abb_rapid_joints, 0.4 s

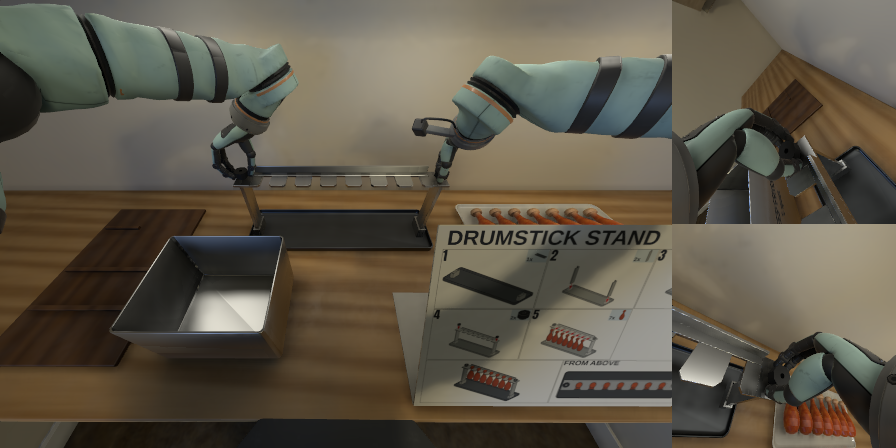R joints 118 70 -98 106 -131 90 -119, 563 -227 1069, 0 1 -100, 91 -40 0, 24, tips 12 19 104, 21 55 105, 6 57 105. L joints 126 42 -113 73 -123 131 -89, 566 200 1070, -1 0 -100, 9 -100 0, 21, tips 13 -22 104, 20 -55 105, 5 -55 105. Torso joints 220. Base. Head 0 38. Camera 160 -3 1343, 68 0 -73, 0 -100 0
T_ROB_R: MoveAbsJ [118.3,69.9,-97.7,106.0,-130.8,90.1,-119.3], vmax, fine, tool0;
T_ROB_R: g_MoveTo 23.6;
T_ROB_R: Set_thumb [12.1,19.4,104.3];
T_ROB_R: Set_index [20.7,54.5,105.3];
T_ROB_R: Set_middle [5.6,56.5,105.3];
T_ROB_L: MoveAbsJ [125.5,41.8,-112.7,73.0,-123.3,131.2,-89.2], vmax, fine, tool0;
T_ROB_L: g_MoveTo 21.1;
T_ROB_L: Set_thumb [13.2,-21.6,104.4];
T_ROB_L: Set_index [20.1,-55.1,105.3];
T_ROB_L: Set_middle [5.3,-55.4,104.9];
Set_torso [219.8];
Set_base [0.0,0.0,0.0];
Set_head [-0.1,38.0];

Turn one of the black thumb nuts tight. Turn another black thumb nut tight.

T_ROB_R: MoveAbsJ [123.3,55.1,-105.2,91.4,-132.0,118.2,-97.5], vmax, fine, tool0;
T_ROB_R: g_MoveTo 5.1;
T_ROB_R: Set_thumb [14.2,39.9,99.1];
T_ROB_R: Set_index [19.2,47.8,102.9];
T_ROB_R: Set_middle [4.6,47.8,102.1];
T_ROB_L: MoveAbsJ [125.7,55.9,-106.8,96.0,-128.3,105.9,-101.4], vmax, fine, tool0;
T_ROB_L: g_MoveTo 5.1;
T_ROB_L: Set_thumb [14.6,-40.4,98.7];
T_ROB_L: Set_index [19.1,-45.5,102.3];
T_ROB_L: Set_middle [5.3,-47.8,101.9];
Set_base [0.0,-0.1,0.0];
